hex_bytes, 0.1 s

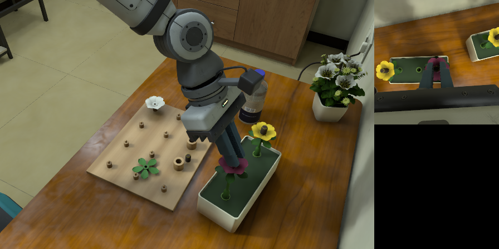R 100 446 360, 43 86 -27, -54 0 -84, 12. Camera 631, 3 72 69, 100 -4 0

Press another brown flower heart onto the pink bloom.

7E17FF82B800800800FFA
